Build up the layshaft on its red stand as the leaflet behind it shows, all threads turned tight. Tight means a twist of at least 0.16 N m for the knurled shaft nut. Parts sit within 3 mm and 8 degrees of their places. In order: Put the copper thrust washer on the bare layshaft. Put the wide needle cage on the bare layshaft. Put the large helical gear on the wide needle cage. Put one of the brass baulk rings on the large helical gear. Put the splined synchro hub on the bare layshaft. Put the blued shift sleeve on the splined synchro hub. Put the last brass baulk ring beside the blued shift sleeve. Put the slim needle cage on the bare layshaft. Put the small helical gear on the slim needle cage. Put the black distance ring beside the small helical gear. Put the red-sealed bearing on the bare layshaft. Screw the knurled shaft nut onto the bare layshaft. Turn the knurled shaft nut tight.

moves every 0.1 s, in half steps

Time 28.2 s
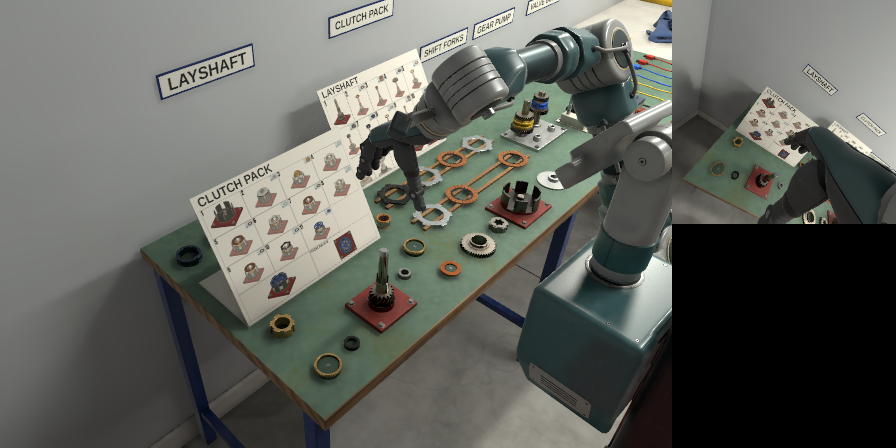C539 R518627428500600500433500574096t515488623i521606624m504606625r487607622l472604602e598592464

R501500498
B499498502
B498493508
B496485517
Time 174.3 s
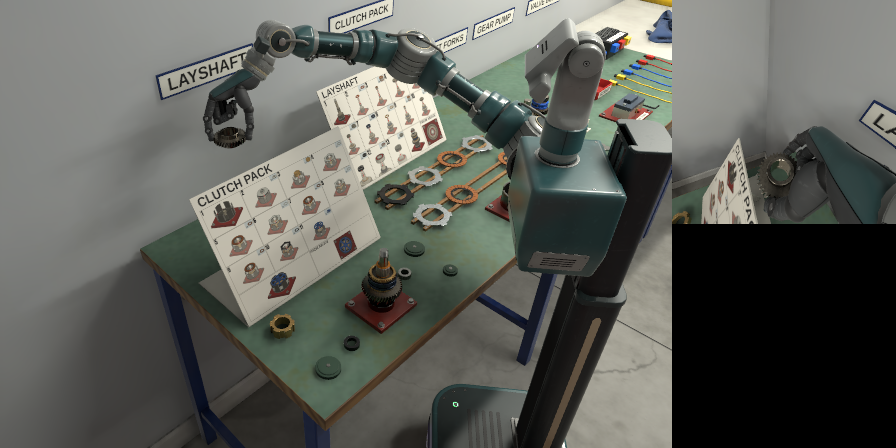C539 R443654513502588453400500496043t515507624i515584626m506546563r490543556l478541551e543632565

B458507515
B472504510
B489502504
hold
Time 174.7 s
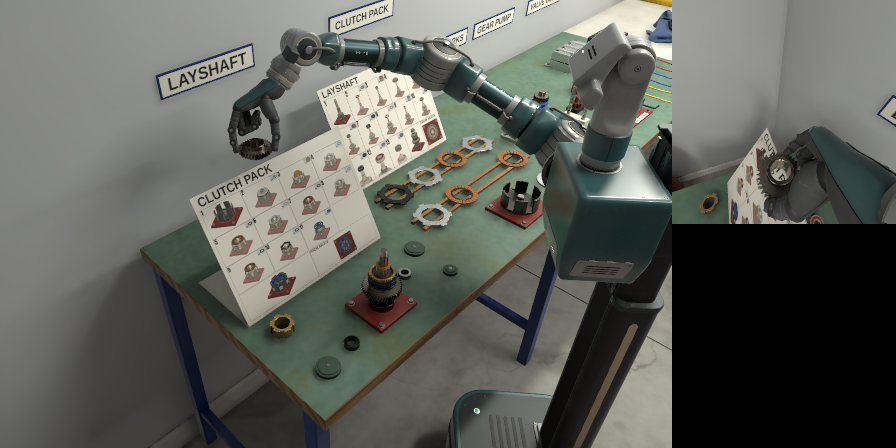C539 R455654504503588453400500493043t515507624i515584626m506546563r490543556l478541551e553633557

hold
hold
hold
hold
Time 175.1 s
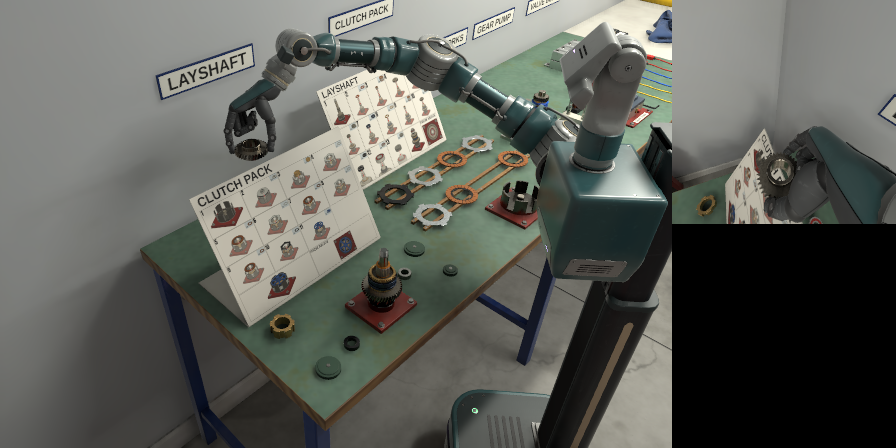C539 R453655505503588453400500493043t515507624i515584626m506546563r490543556l478541551e552632558

hold
hold
hold
hold
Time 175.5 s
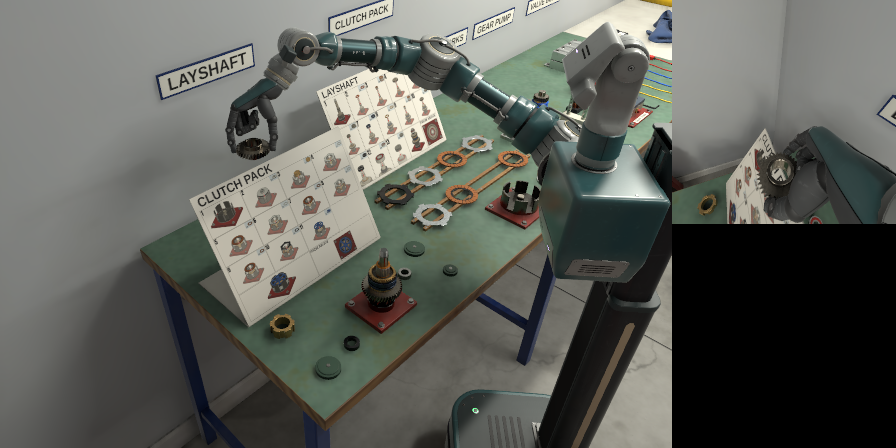C539 R454655505503588453400500493043t515507624i515584626m506546563r490543556l478541551e553632558

hold
R518504491
R535512484
R557522474
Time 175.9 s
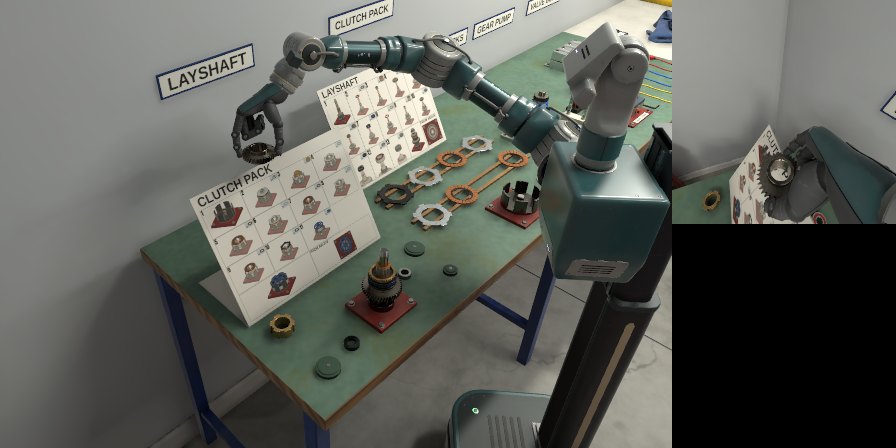C539 R458657502503588453400500493043t515507624i515584626m506546563r490543556l478541551e555632561

R574530465
R584536460
R587538459e538488538
R587540459
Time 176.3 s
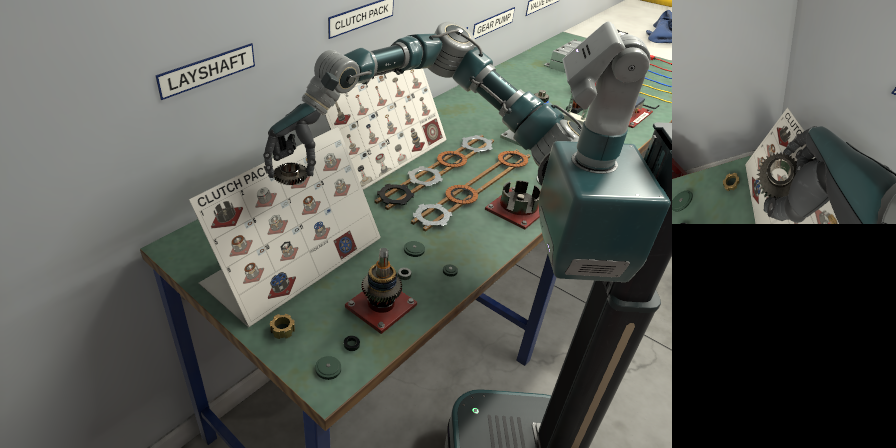C539 R476665495503588453400499493043t515507624i515584626m506546563r490543556l478541551e563630570

R587540459
R587538459
R587538459
R587538459e523484507
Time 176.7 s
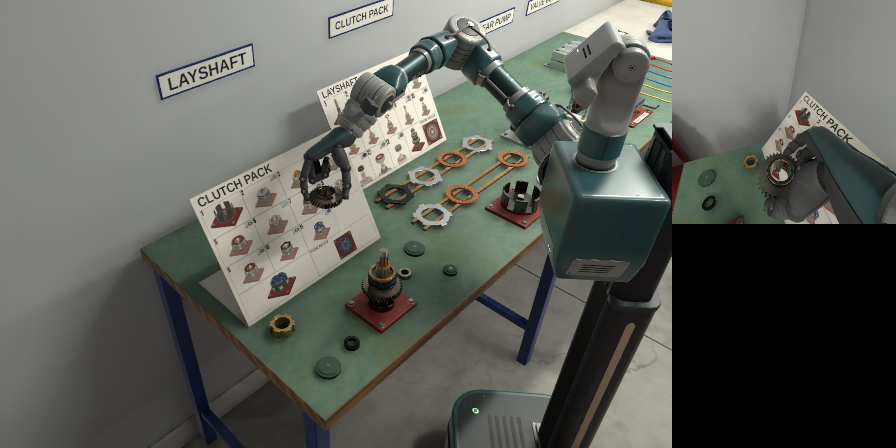C539 R494674486503588453400499493043t515507624i515584626m506546563r490543556l478541551e570628575

R587540459
R585540458
R585540458
R584538460500502500500
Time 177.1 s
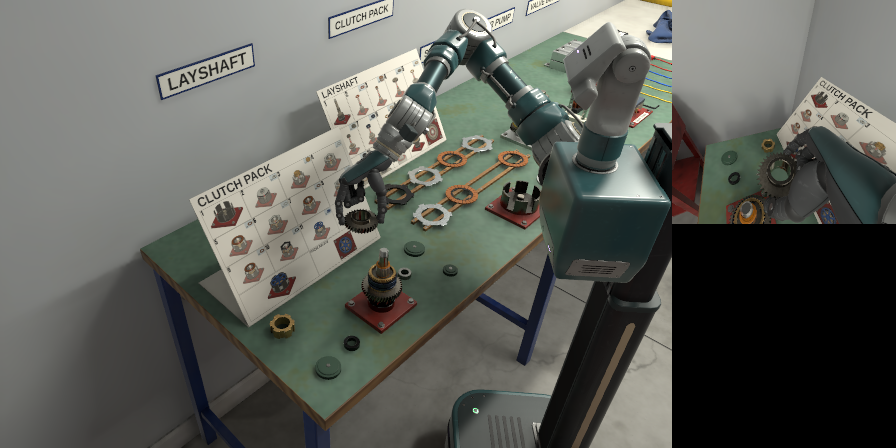C539 R512683478503588453400499493043t515507624i515584626m506546563r490543556l478541551e572625575

R581536463
R562528470
R541518478
R521508488
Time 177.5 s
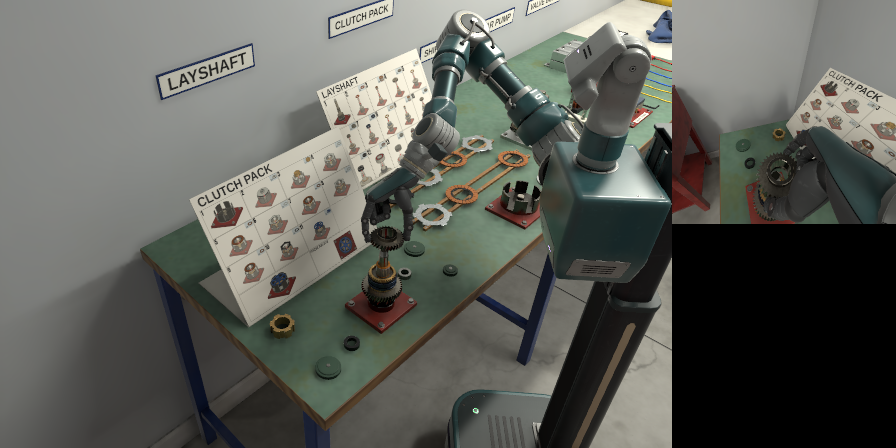C539 R523688472503588453400499493043t515507624i515584626m506546563r490543556l478541551e571625574

hold
hold
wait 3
R501498498
R500498500
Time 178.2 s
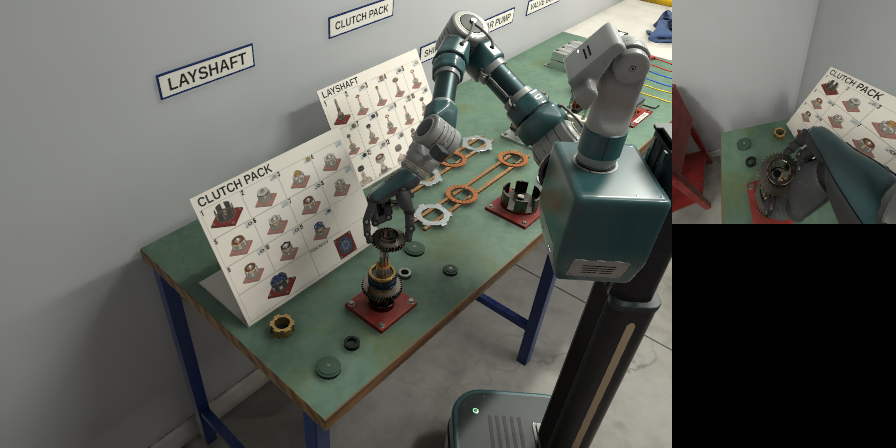C539 R523689472503588453400500493043t515507624i515584626m506546563r490543556l478541551e570625574

hold
hold
hold
R495506490502500501500e491496489
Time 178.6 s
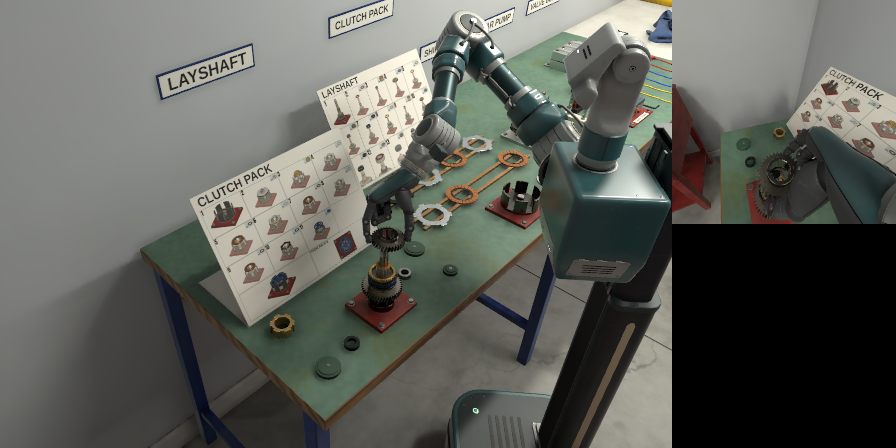C539 R523689472503588453400499493043t515507624i515584626m506546563r490543556l478541551e570625574

R489516484e480500483
R490530486e477514488
R497540495e480526498
R502544501e483528501
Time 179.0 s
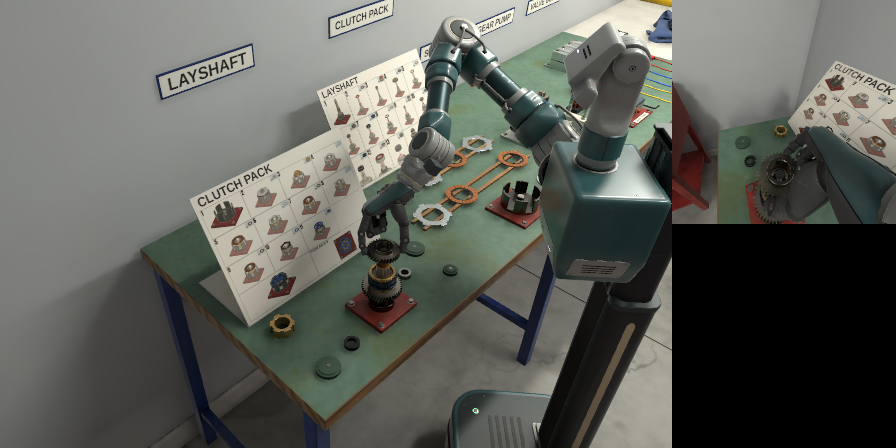C539 R521696471503588453400500493043t515507624i515584626m506546563r490543556l478541551e566627571

R504542499
R503542497
R503540497
R503534499
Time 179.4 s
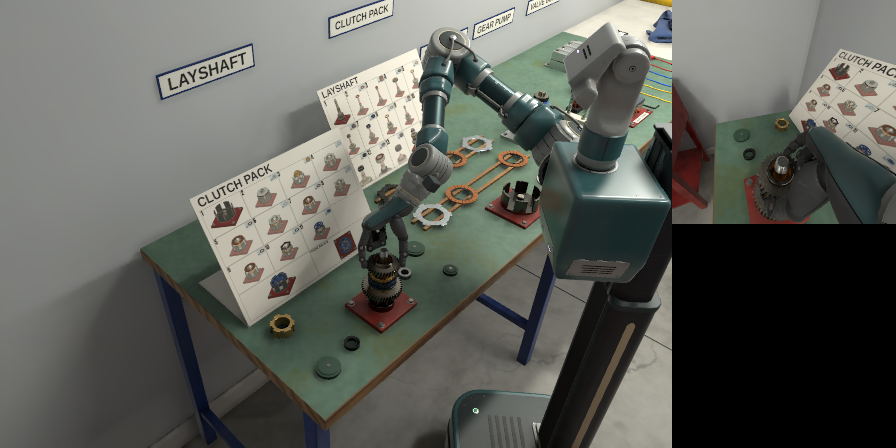C539 R521705471503588453400500493043t515507624i515584626m506546563r490543556l478541551e562633571

R503524499
R503512499
hold
hold
R501500498
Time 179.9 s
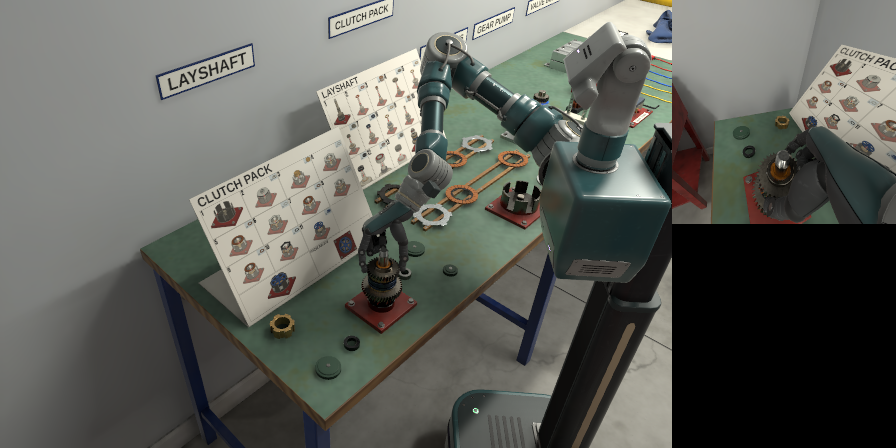C539 R521708471503588453400499493043t516507624i515584626m506546563r490543556l478541551e561636571

R501502498t501518499i501481498
Rt500506500i500494500
Rt500499500i500501500
Ri500501500
Rt499499500i500502500
Rt499498500i500502500
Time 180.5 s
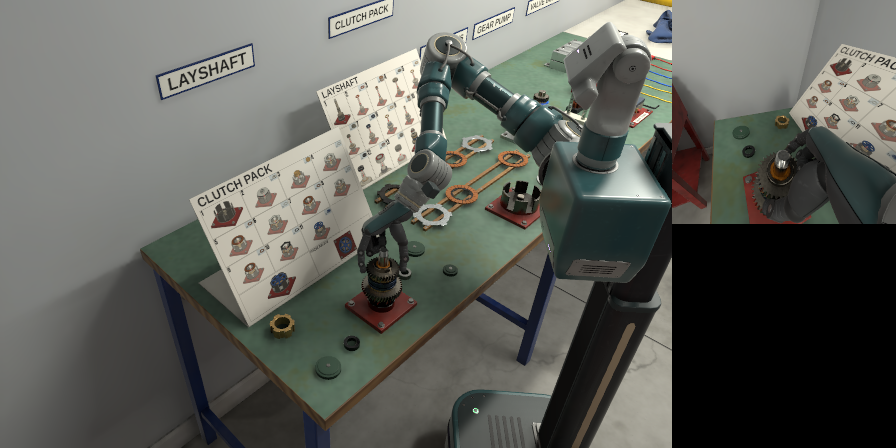C539 R521708471503588453400499493047t516504624i515587626m506546563r490543556l478541551e560637571

Rt499495500i500506500m500499502r500499501l500499501
Rt500492500i501509500m500498506r500499502l500499504
Rt500494500m500498507r500498506l500499503
Rt500497500i500504500m500499507r500499504l501499506
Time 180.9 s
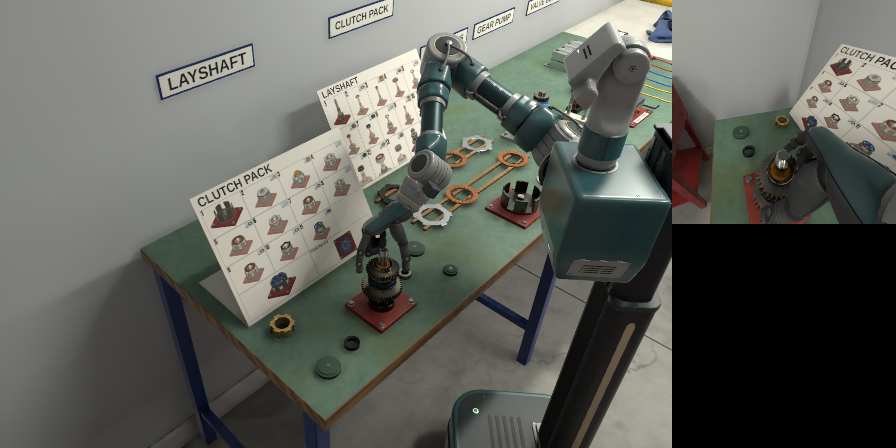C539 R521708471503588453400500493058t515497624i515596626m506543569r490541560l478540555e560637571

Rm500500506r500499506
Rr500499505l501499504
R501496498
R501484498m500500501r500500502
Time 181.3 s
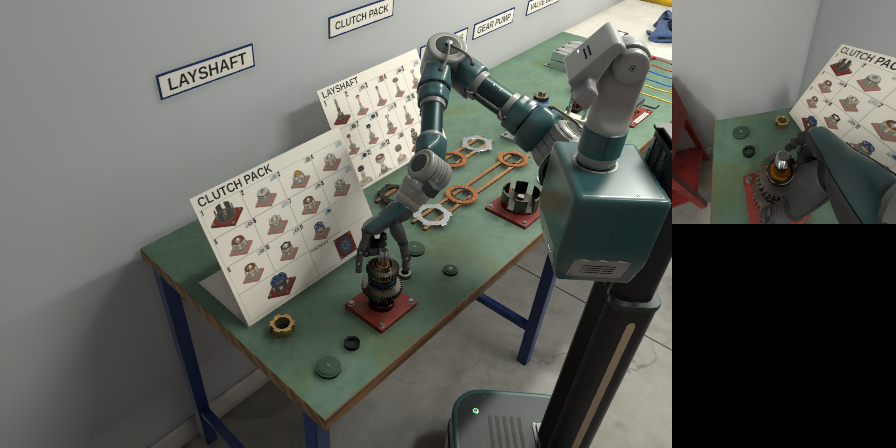C539 R521707471503588453400500493058t515497624i515596626m506543574r490540565l479539559e560636571

R503470497r500500501
R503446497e523456499
R503426497e534444500
R503416497e540444500
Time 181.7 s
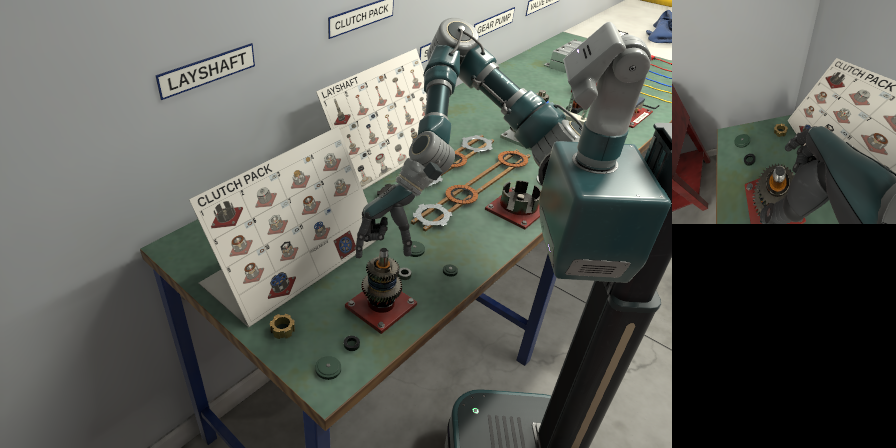C539 R521695471503588453400499493058t515497624i515596626m506543574r490540566l479539559e565628571

R503420497e537452502
R501436496
R501458496
R501480498
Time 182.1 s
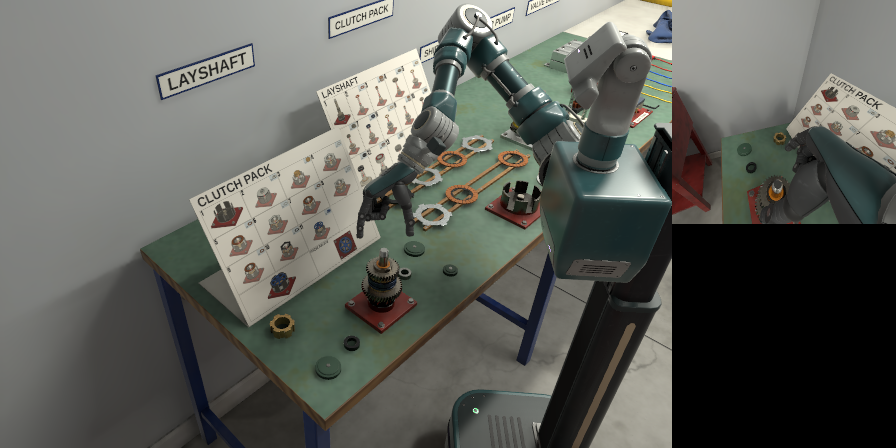C539 R521683470503588453400499493058t515497624i515596626m506543574r490540566l479539559e571620571

hold
hold
R503500497
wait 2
Ri501501500m500500501
Rt500498500i503503500m499501512
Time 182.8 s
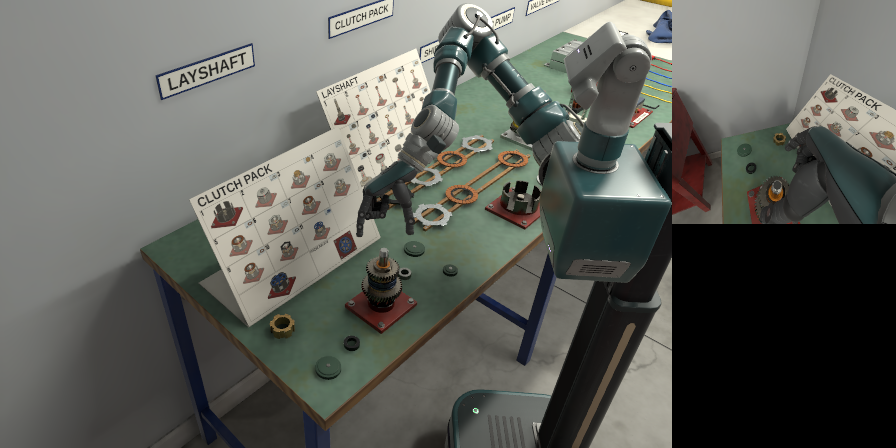C539 R521683471503588453400499493058t515497624i515597626m506543575r490540566l479539559e571620571

Rt500495500i506506500m498514535
Rt500492499i507508499m499537547
Rt500493499i506506499m501558537
Rm502549517
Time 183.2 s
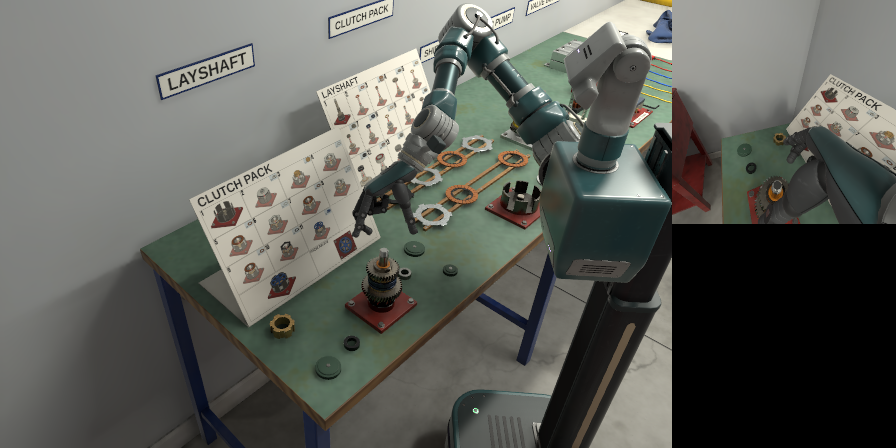C539 R521683471503588453400499493092t515489623i523605625m505588626r490540566l479539559e571620571

Rm502529502
Rm500511499
hold
hold
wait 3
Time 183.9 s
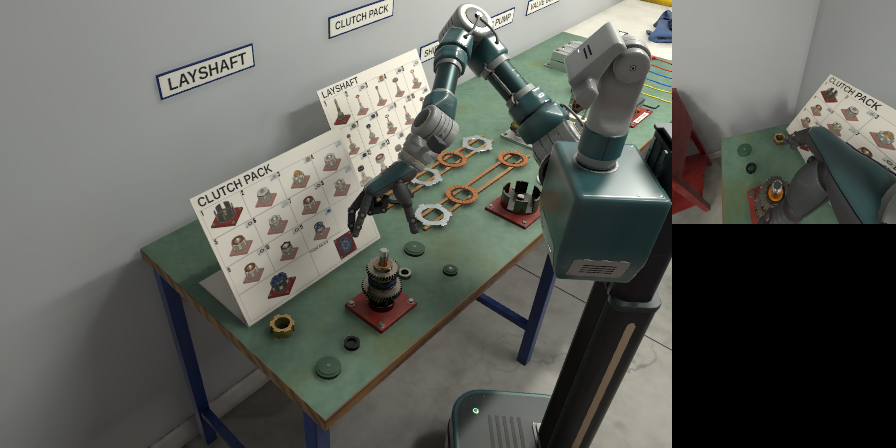C539 R521683471503588453400499493096t515488623i524606624m506606625r490540566l479539559e571620571

R494512485t500506502i500496501m500498500
R486528472t500513502i500491501m500493500
R472548451506502500500t500517501i500486501m500488500
R463564433515506501500i500488500m500488500e427502407
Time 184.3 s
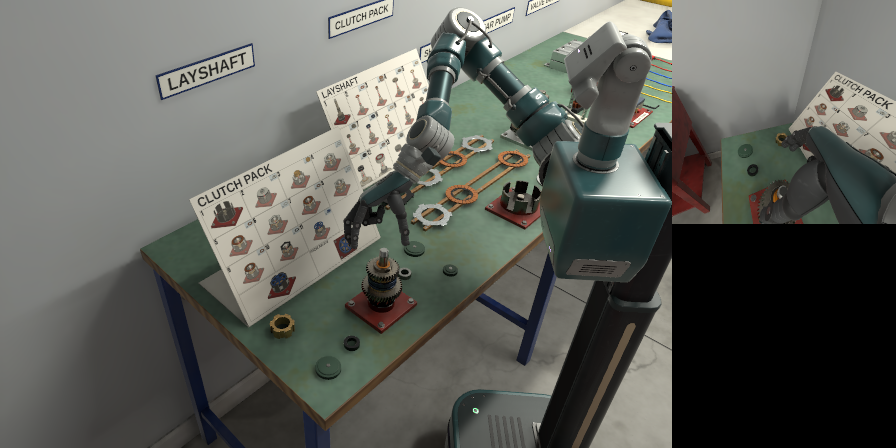C539 R518688466503589455400500494083t515500625i524596626m506600625r490540566l479539559e564621565

R460574422525510502500t500509500i500489500m500488500e421498375
R460578422531514502500t500505500i500491500m500488500e428502359
R464584429534514500500t500505500i500496500m500495500e433528364
R469592439534516500500i500497500m500495500e438554375
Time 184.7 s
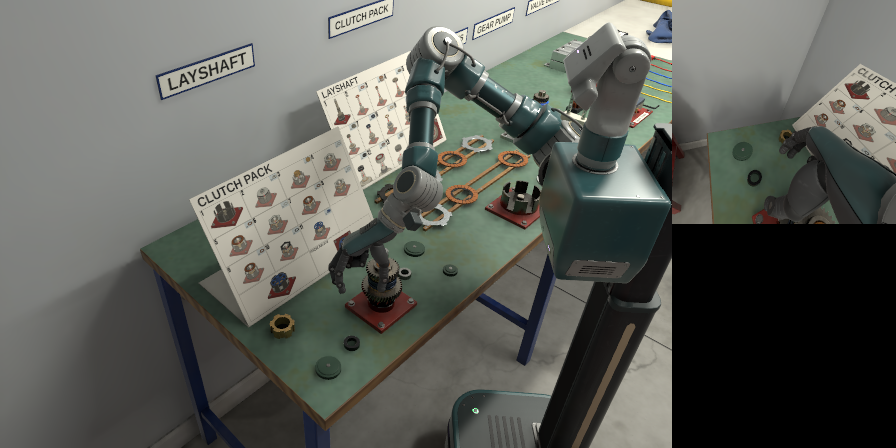C539 R509706451500597474400500502061t515509624i524584626m506586625r490540566l479539559e548623537

R476598452532516500500t500504500i500499500m500499500e450564383
R483598463532514498500t501511499i500495499m500495499r500500498l500500498e457580400
R493578477526512498500t500502500i500499500m500499500r500500501l500500501e467582434
R499554489520508498500t500497500m500499500r500500501l500500501e478568463
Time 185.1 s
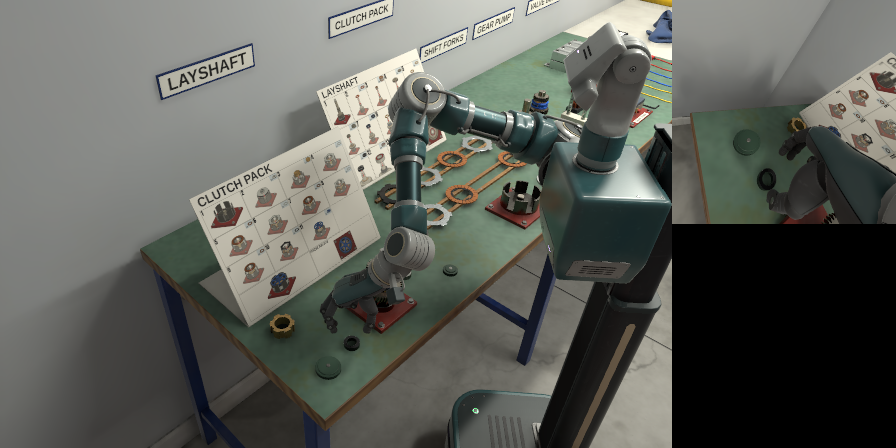C539 R505725443500600496401500512050t515517624i524581625m506582625r490540565l479539559e539639517

R501526498e490538486
R502508501i500501500
Rt500499500
hold
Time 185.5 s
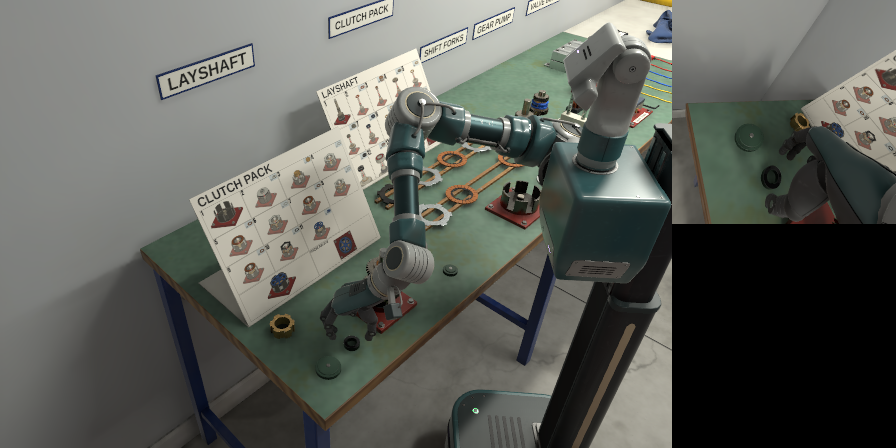C539 R505729443500600500401500514057t515511624i524583626m506583625r490540566l479539560e538644515

hold
hold
hold
R502500501
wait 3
R503514499500502500500t500505500i500495500m500495500e494526500
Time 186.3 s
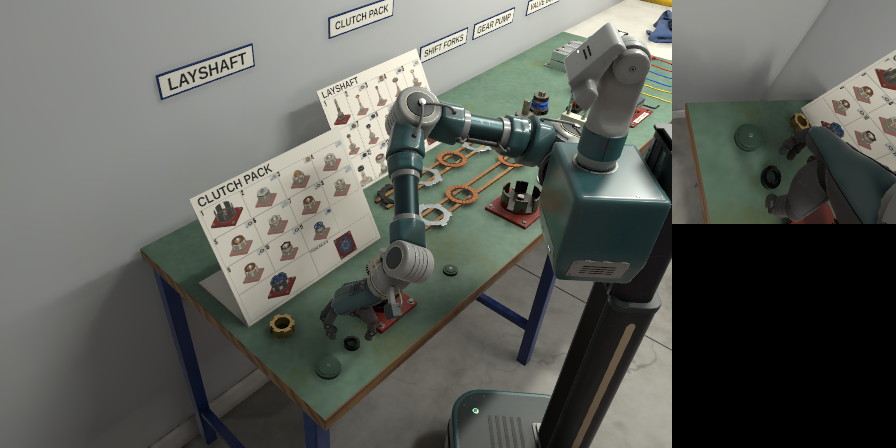C539 R504729443500600500401500514057t515511624i524583625m506583625r490540566l479539560e538644515

R503528499e489546507
R503530499500502500500t500505500i500495500m501495500e490548505
R501520498t500504500i500495500m501495500e494536506
R501510498t500501500i500499500m500499500
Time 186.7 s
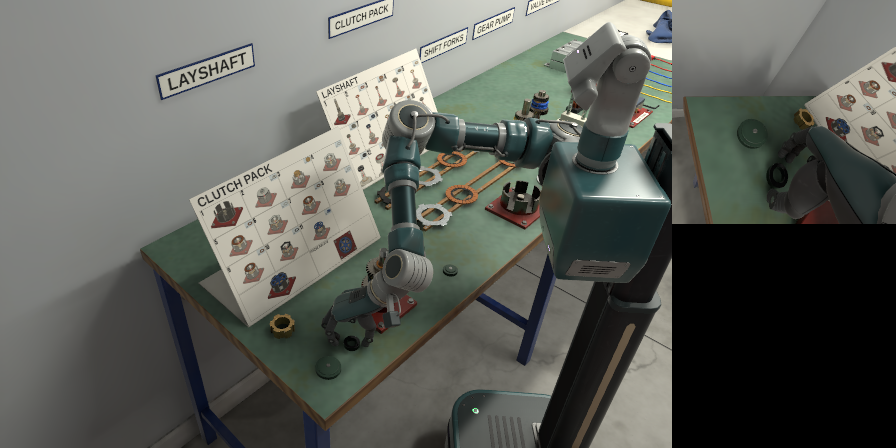C539 R504734443500600500401500515045t515516624i524577625m507576625r490540566l479539560e536652516

Rt500506500i500497500m500497500r500500498l500500498
Rt500507499i500496499r500500497l501500497
Rm500497499
Rt501507499i500496499m500497499r500500497l501501497
